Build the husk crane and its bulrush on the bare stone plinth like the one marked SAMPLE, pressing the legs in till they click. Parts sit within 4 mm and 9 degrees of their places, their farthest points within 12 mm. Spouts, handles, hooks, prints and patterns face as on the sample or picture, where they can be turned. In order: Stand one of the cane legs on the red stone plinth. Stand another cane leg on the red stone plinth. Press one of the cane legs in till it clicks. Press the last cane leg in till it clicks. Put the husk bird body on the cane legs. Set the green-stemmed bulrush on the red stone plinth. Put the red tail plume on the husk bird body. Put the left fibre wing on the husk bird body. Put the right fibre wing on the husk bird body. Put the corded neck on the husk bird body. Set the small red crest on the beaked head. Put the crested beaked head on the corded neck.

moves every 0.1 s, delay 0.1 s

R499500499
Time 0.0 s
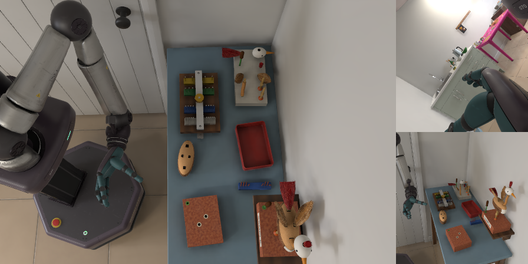C572 R444775297559495419419499441096t515488623i521606624m504606625r487607622l472604602e419703390

B503504500
B512514500
B523526500
B531536499
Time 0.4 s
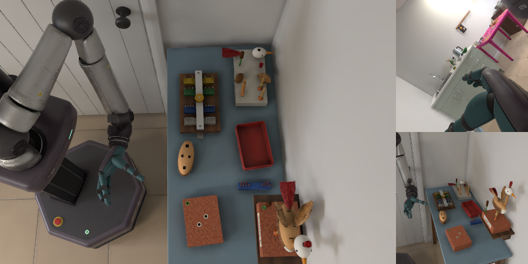C572 R449774300559495419419499441096t515488623i521606624m504606625r487607622l472604602e425703394

B533539499
B530535499
B521525500
B510512500
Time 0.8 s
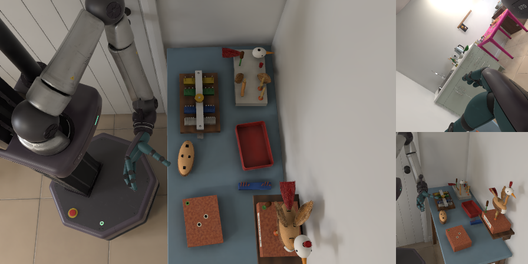C572 R467775311559495419419499441096t515488623i521606624m504606625r487607622l472604602e441703404

hold
hold
hold
hold
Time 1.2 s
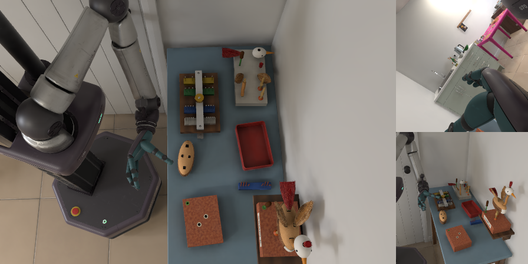C572 R465774310559495419419499441096t515488623i521606624m504606625r487607622l472604602e441703404

R501500501
hold
hold
hold
Rm500499500
